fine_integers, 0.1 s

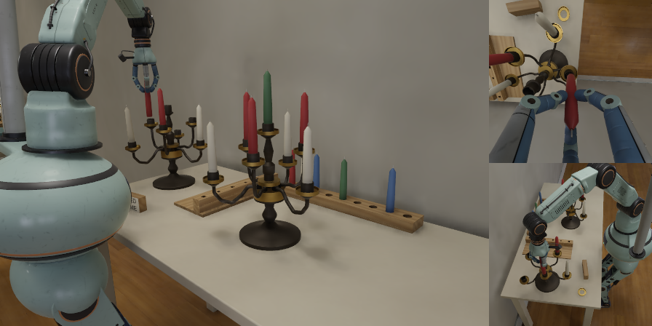R 421 408 1081, 0 0 -100, 44 90 0, 14, tips 0 -14 146, 14 8 146, -13 8 146. Base. Camera -286 -898 1172, 65 71 -26, 73 -68 -3
42143,40785,108064,7087,30592,-60,1414,0,-1387,14607,1377,790,14596,-1319,807,14619,0,0,0

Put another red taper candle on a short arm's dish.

42185,40489,107764,7095,30591,-53,0,100,-542,14212,422,93,14085,-561,363,14249,1,-13,0
